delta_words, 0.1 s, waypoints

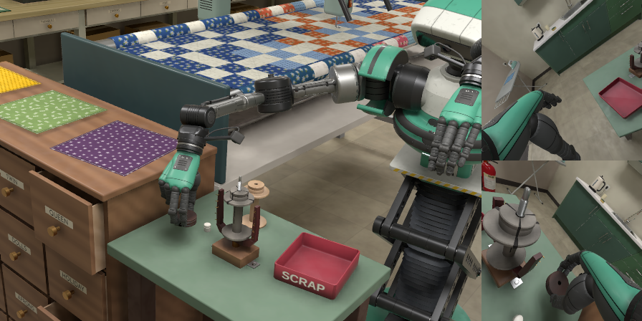R -84 701 1185, 0 100 1, -30 1 -95, 42, tips 15 18 125, 24 75 125, 7 76 125, -10 43 56, -22 42 51. L 419 472 1066, 0 100 0, 56 0 83, 96, tips 15 12 123, 21 -106 124, 4 -106 125, -13 -107 122, -28 -104 102. Base. Camera 780, 2 43 90, 100 -6 0

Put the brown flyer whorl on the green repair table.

R left 2 down 60 near 5 ccw 4 close 14t501514497i500492499m500493498r500500500l501500500 L right 0 B500500500
